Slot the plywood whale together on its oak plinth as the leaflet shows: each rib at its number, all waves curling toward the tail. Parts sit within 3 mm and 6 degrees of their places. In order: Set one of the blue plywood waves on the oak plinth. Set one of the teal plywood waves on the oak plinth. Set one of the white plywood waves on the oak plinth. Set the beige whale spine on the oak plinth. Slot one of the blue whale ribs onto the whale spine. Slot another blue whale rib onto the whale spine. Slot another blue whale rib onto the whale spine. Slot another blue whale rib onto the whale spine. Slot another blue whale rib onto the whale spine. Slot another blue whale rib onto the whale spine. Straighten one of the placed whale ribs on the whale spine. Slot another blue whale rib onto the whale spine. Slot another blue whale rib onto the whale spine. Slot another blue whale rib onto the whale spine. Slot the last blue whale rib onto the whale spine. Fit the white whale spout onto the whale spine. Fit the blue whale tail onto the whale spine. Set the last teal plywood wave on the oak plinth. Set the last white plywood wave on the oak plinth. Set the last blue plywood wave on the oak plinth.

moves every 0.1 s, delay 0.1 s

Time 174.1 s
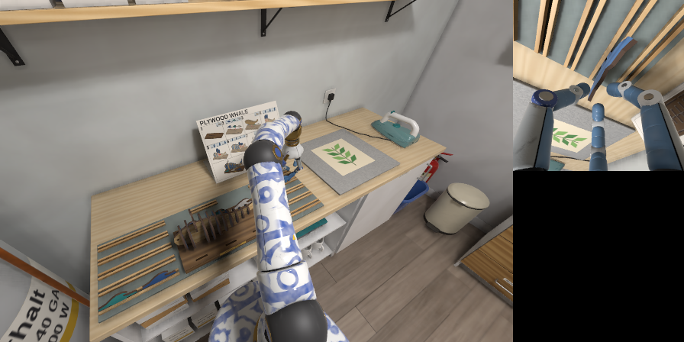C543 R542657431515599508449500586025t500480647i518510646m482510646e506578351

R500518500t500505500i496498500m504498500
R500511499t500505500i496498500m504498500
Rt500505500i496498500m504498500
Rt500505500i496498500m504498500
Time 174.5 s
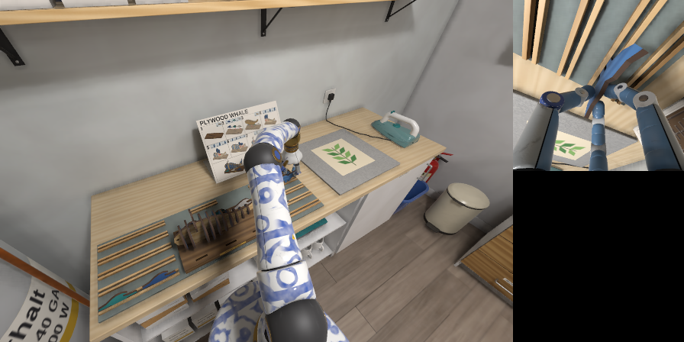C543 R542664431515599508449501586012t500487647i513508646m487507647e506581352

Rt500500499i496497500m500499500
Rt500507496i493495495m508494495
Rt500519488i479487484m523486483
Rt500530479i469481471m533480470
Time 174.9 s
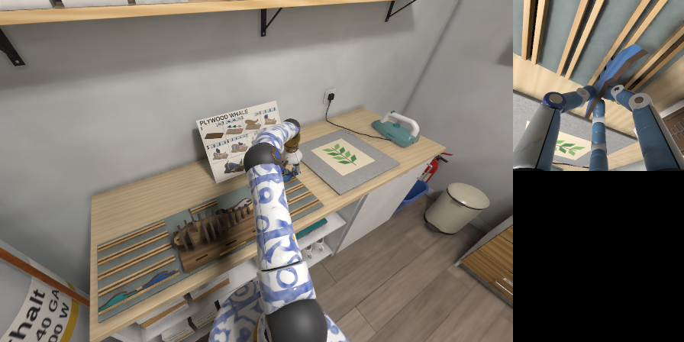C543 R542664431515599508449501586008t500488647i509506646m490507646e506581352

Rt500532476i471480471m530480470
Rt500531478i470481470m530480470
Rt500530479
hold
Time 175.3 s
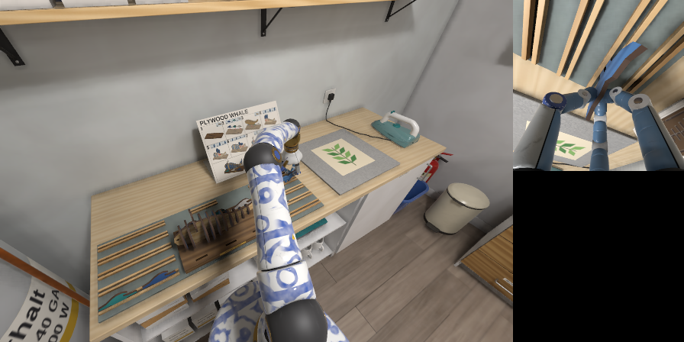C543 R542664431515599508449501586001t500490645i506505643m496506643e506581352

hold
R500491500
R499482499500498500500
R492475491500491500500e490480489
R484474482500483500500
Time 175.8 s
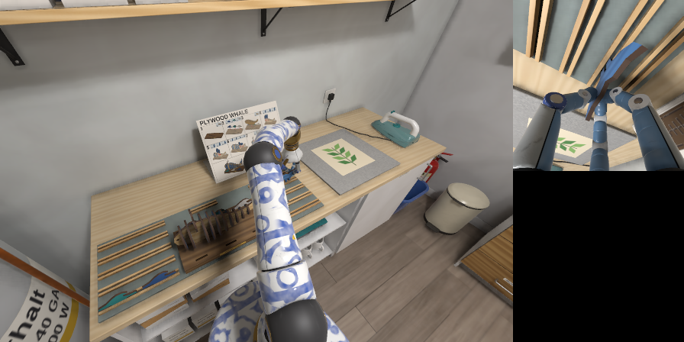C543 R542659430514599508447501585001t500490645i505506643m496506643e504576349

R479473476500477500500
R478474474500474500500
R477475474499474500500
R476474473499474499500
